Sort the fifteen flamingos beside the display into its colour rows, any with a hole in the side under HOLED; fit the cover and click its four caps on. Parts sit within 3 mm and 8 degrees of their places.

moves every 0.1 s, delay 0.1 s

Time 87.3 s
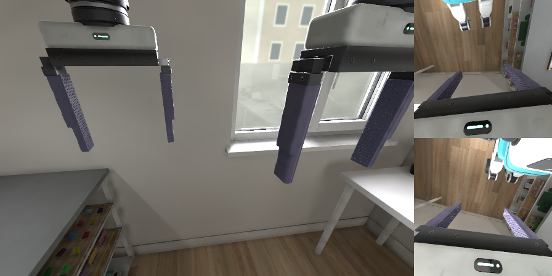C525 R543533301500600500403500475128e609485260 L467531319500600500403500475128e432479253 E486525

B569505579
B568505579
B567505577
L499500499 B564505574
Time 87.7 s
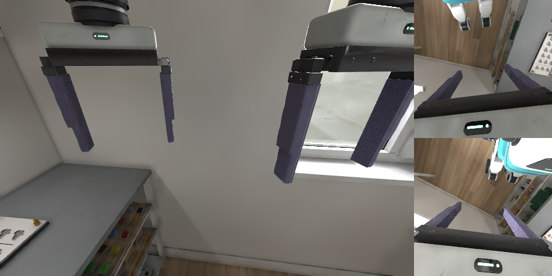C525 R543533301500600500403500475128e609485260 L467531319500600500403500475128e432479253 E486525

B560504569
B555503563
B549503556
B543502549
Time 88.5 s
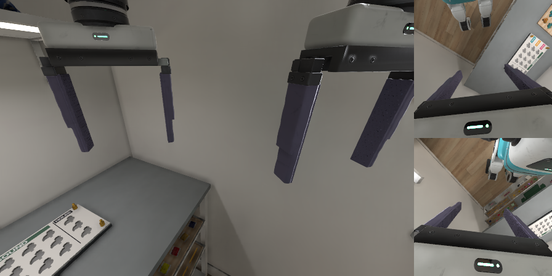C525 R543533301500600500403500475128e607485265 L467532319500600500403500475128e431479254 E486525

hold
R502500498
R501500499 L501500499
hold
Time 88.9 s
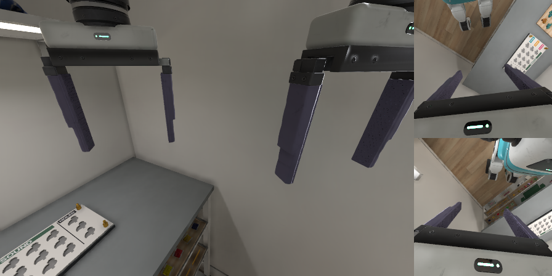C525 R543533301500600500403500475128e607485267 L467531319500600500403500475128e430479255 E486525

hold
hold
hold
E507502
E529507
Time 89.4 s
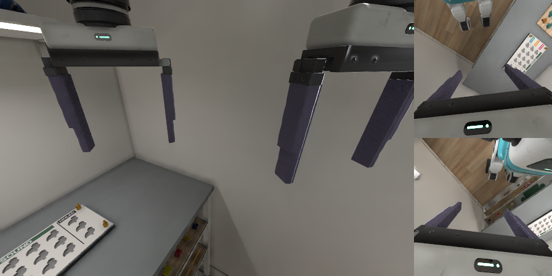C525 R543533301500600500403500475128e607485267 L467532319500600500403500475128e431479255 E486525

E561515
E595523
E621529
E635532
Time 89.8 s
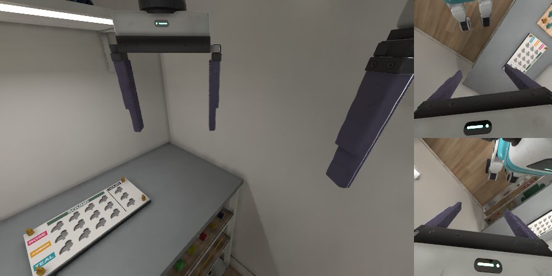C529 R560531287500600500400500503128e612484237 L492530325500600500400500503128e439478274 E501529

E636532
E623529
E597523
E561515
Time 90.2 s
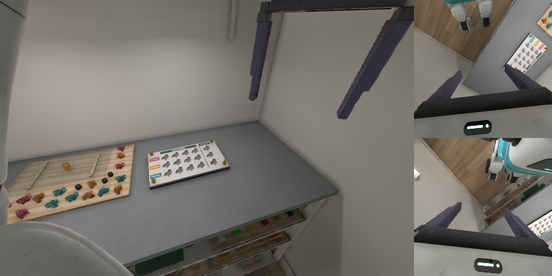C536 R580529248500600500417500556128e597482177 L543528317500600500417500556128e471476302 E534537

hold
hold
hold
hold
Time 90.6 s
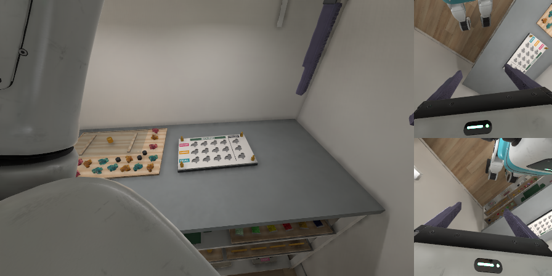C539 R581529236500600500427500568128e587481164 L555528309500600500427500568128e482475306 E543539

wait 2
L496502504500499500460
L491505508501498500460
L484509515502497499460
L477512522502495498460e471502521
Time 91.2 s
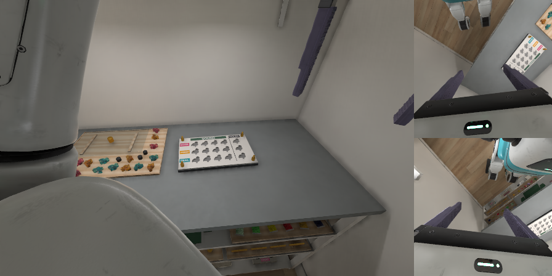C539 R581529236500600500427500568128e587481163 L553529312500600501426500567109e480475307 E543539

L468516530502493498460e462507528
L462520534503491498460e456512532
L457523536504490498474e452518533
L455524536504490498500e451523531
